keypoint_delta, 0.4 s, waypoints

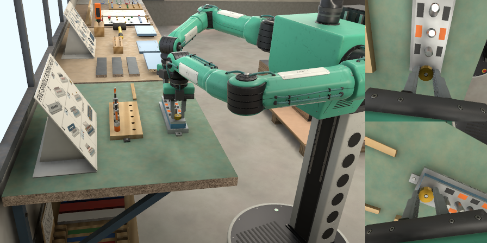R -36 607 1452, 0 100 0, 70 0 -71, 27. L 3 606 1240, 0 100 0, 99 0 12, 27. Base. Camera 675, 2 46 89, 100 -4 0

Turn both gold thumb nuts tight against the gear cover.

R499499499535500510465501495 L500499499485500466515500531 B500500500
